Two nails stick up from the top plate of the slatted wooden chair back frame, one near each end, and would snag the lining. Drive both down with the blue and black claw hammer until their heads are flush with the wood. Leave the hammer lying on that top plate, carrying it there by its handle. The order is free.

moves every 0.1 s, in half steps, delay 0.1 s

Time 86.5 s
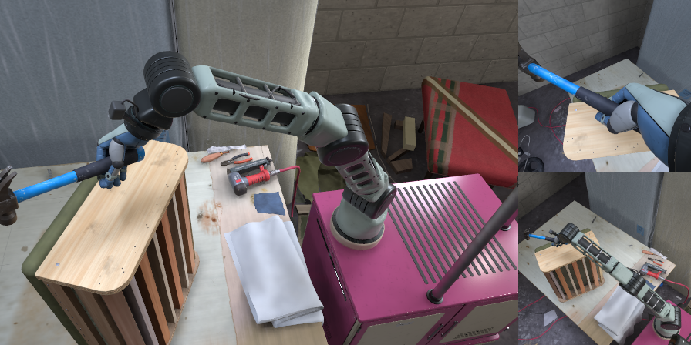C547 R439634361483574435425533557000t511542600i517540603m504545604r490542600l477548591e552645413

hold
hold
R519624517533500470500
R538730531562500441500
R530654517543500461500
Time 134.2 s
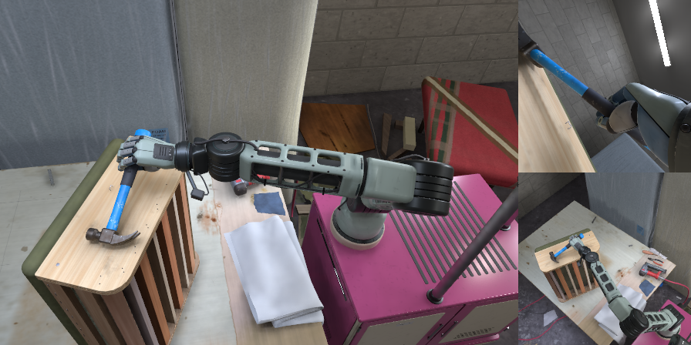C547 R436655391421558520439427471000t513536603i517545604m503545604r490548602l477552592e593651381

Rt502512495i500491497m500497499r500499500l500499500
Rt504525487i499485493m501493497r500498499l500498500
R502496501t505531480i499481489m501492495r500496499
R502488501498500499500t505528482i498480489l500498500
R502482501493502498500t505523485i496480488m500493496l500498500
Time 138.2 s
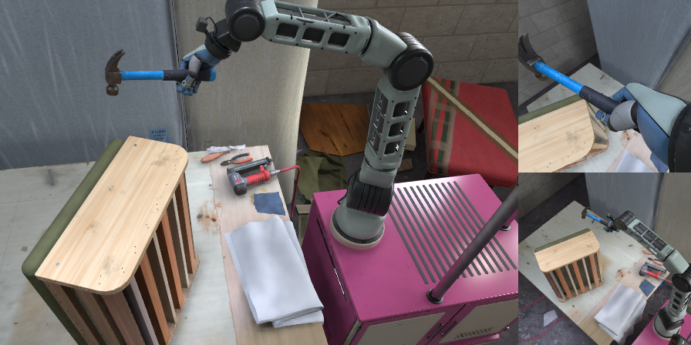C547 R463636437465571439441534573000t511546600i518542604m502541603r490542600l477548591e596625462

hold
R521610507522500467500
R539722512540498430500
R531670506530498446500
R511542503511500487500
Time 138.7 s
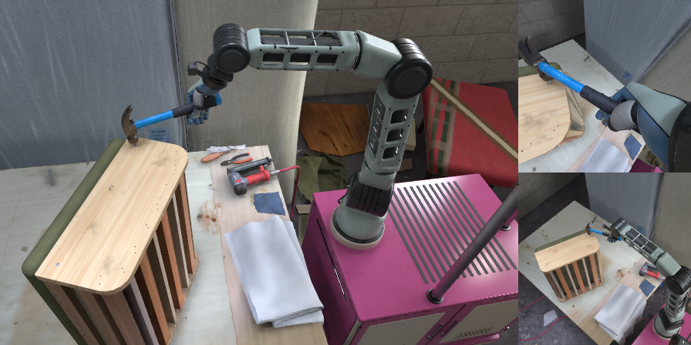C547 R468666438490588454451536579000t511547599i518542604m502541603r490542600l477548591e593625453

R494440502495498520500
R485390498486496539500e524498568
R482370497485496548500e524500578
R482366495483496551500e521502573
R489402497488496537500e511502547
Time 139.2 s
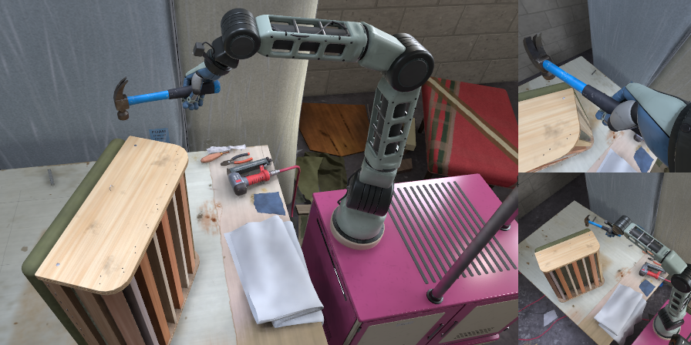C547 R464644438470579447441528575000t511546599i518542604m502541603r490542600l477548591e595625461

R498454499492498517500e504502522
Rt506521486i498482490e500500508
R502498499
R502500499
R513572501513500480500t506521485
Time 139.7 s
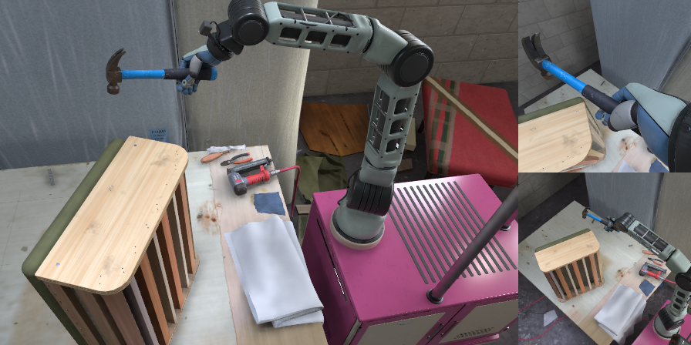C547 R462636437463573443437525573000t511546599i518542604m502541603r490542600l477548591e597626466

R530674502532500445500
R533694499534500438500
R518594499
R502478499498500507500t506520487i498482490
R491408496485498529500
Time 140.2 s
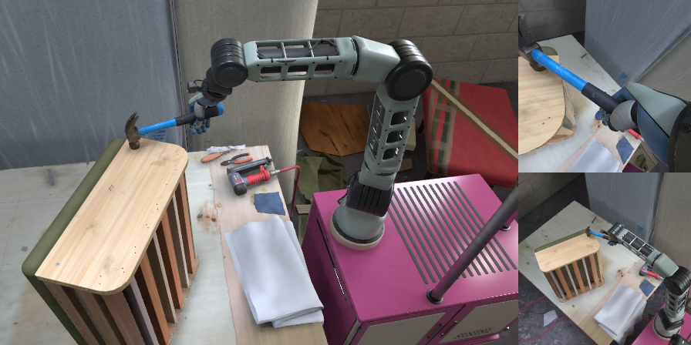C547 R468666438490590458446530579000t511548599i518540603m502541603r490542600l477548591e592625452

R485376492480498539500e519500565
R483360492478500546500e515502567
R486378494479500541500e510504551
R493430496486500525500e506502527
Re501502512
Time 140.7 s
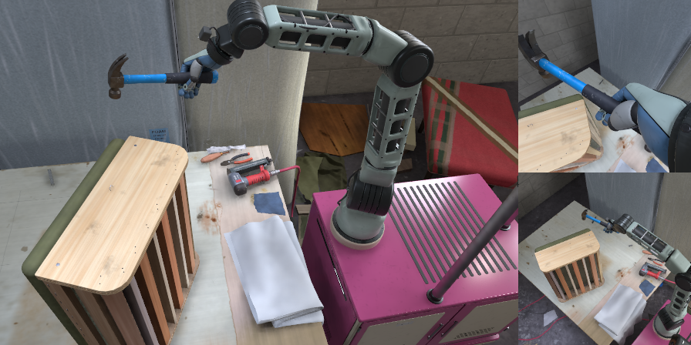C547 R463636436463574444437524574000t511548599i517540603m502541603r490542600l477548591e597626465

hold
hold
R500508465513492501500t506519487
R495518431524482497500
R492522419530480496500
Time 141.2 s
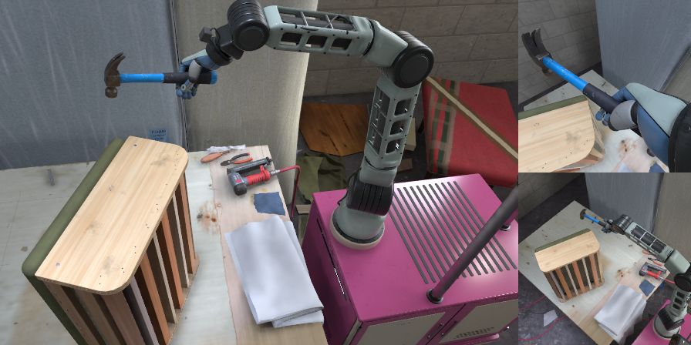C547 R462638428467579448432519571000t511548599i517540603m502541603r490542600l477548591e595625460

R490520430531480499500
R488518437529478500500
R485516440528478503500
R482514445526480503500
R481514449526478505500e483510434
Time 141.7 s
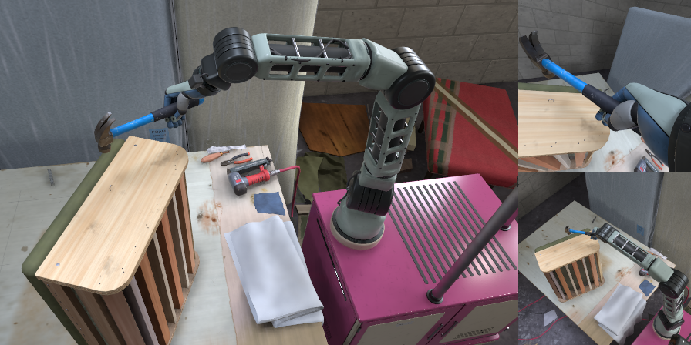C547 R458644411477592467419501559000t511548599i517540603m502541603r490542600l477548591e590627441

R481512454526478505500e484510442
R481510455525478507500
R477510463525476507500
R476508465523476508500
R475508470522476510500
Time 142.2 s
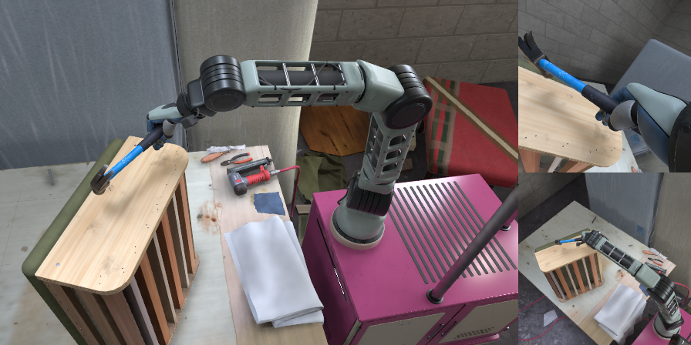C547 R452649400479597487408485537000t511547599i517540603m502541603r490541600l477548591e585630427

R473506472522476510500
R474504474522476510500
R473504479520474513500
R472514483513472517500
R470522490507472519500i499483490
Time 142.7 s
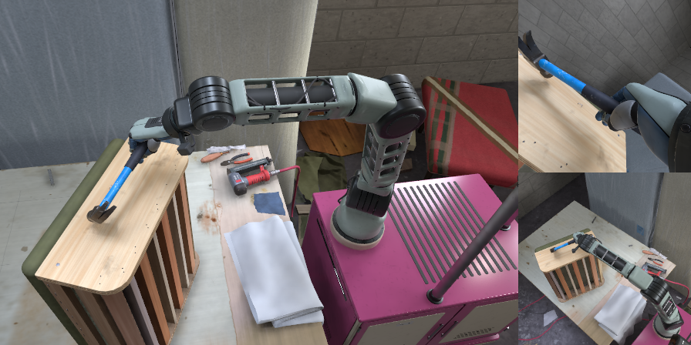C547 R444652394472596501405472512000t511547599i517540603m502541603r490541600l477548591e582631423

R469520494504472522500
R473516499502474520500
R484508502499484513500
R499502502499494502500t505515491i499488493m502495497
R508506498495500491500t502505497i500496498m501498499
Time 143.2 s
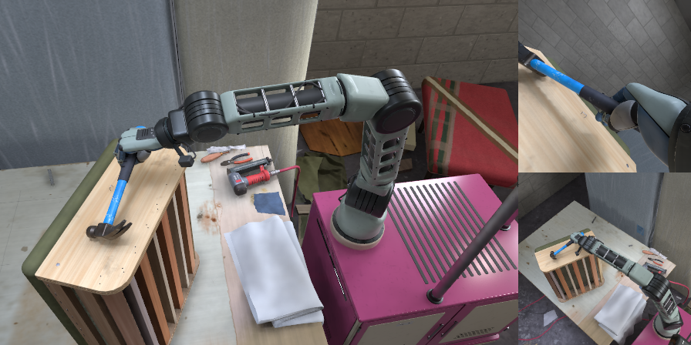C547 R436658393459591499409459491000t511547599i517538602m502541603r490541600l477548591e580631427

R514512498491506484500t500499500i500501500m500501500r500501500l500501500
R516516498491506482500t499498500i500502500m499502500r500502500l500502500
R516516498491506482500t499496501i500502500m499503500r500504500l500504500
R514516498493506481500i500503500m499504500
R514516498493504481500t500493502i499504500m499505500r500504501l500504500
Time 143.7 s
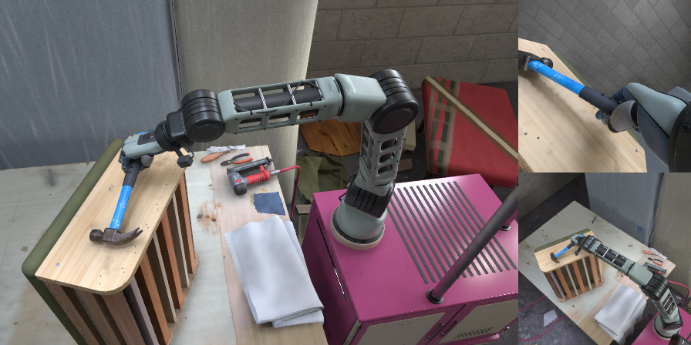C547 R440662393472596495404472497000t511547598i518542603m502543603r490544599l477551591e579631427

R510508499495502489500t501482505i499510501m500509501r500506502l500507500
R506500498499502496500t501475506i500514503m500509502r500507502
Rt502469507i500514504m501508503r500506501l500504501
Rt503475504i501506503r500504501l500500501
Rt503485502l500498500
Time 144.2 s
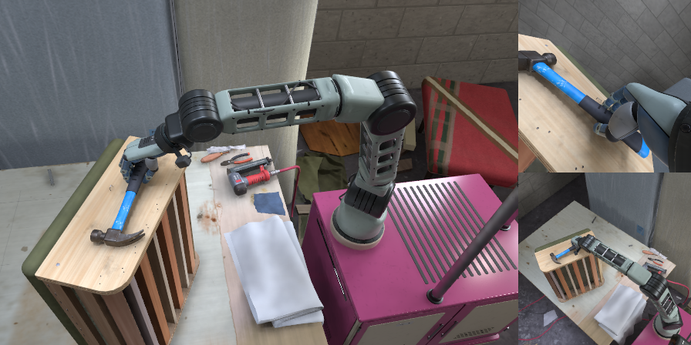C547 R441664392479598493402479500021t512521604i518557606m502553605r490552602l477558592e577631426

Rt501506500i500497499m501500500r500496500l500493500
Rt500518498i499495498m501498499r500501500l500499500
Rt500526495i499492497m501496499
Rt499505499i500497499m500498499r500498500l500497500
Rt500502499i500496499m500497499r500495500
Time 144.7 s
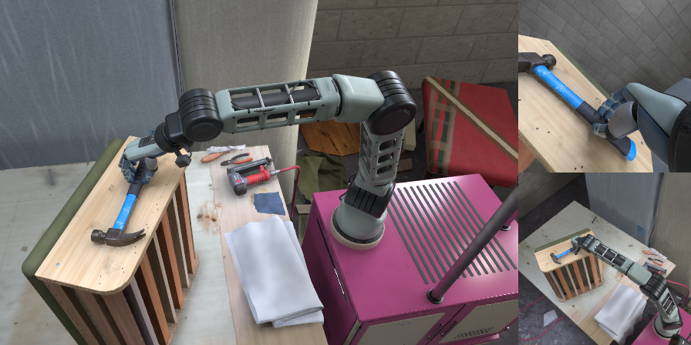C547 R441664392479598493402479500016t513525604i518553605m503554606r490554602l477555592e577631426

Rt500499500i500499500m500499499r500498500l500498500
Rt500498500i500502500m500501500r500502500l500503500
Rt500497500i500504500m500503500r500504500l500506500
Rt500495500i500505500m500504500r500505500l500506500
Rt500495500i500505500m500505500r500506500l500506500
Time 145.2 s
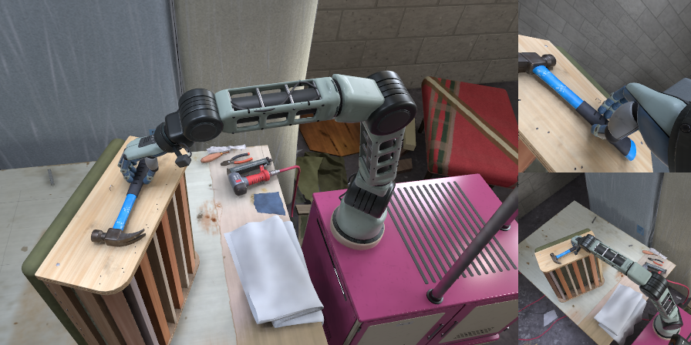C547 R441664392479598493402479500021t513521604i518555605m503555605r489554602l476556592e577631426

Rt500494500i500508500m500509500r500510500l500510500
Rt499496500m500507500
Rl501505500
hold
hold
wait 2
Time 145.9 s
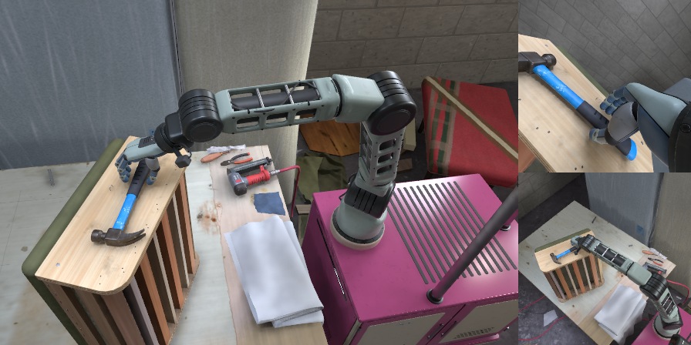C547 R441664392479598493402479500037t513515604i518564605m503564605r489564602l477566592e577631426

R506464500t500499500i500501500m500501500r500501500l500501500
R510430499t500496500i500504500m500504500r500505500l500504500
R520420496t500494500i500506500m500505500r500506500l500505500
R527422494t500496500i500504500r500504500
R540426493t500493500i500506500m500506500r500506500l500506499
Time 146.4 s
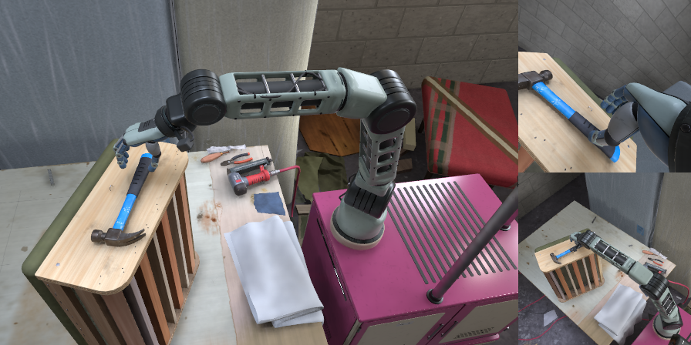C547 R445649391479598493402479500046t512510604i518569605m503569605r489570602l477571592e578631427

R549432490t500497500i500503500m500503500r500503500l500503500
R557442488t500492500i500507500m500507500r500507500l500505499
R563450486t500497500i500503500m500503500r500502500l500501500
R571458486t500492500i500508500m500508500r500508500l500506497
R568468485
